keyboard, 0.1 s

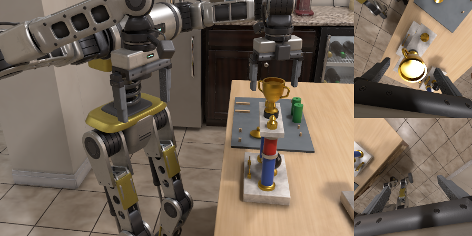R -73 302 676, 0 100 0, -65 0 -76, 110. L 246 355 913, 1 100 -1, 99 0 16, 103. Camera 668, -1 44 90, 100 3 0

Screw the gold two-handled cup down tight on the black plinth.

L> z7
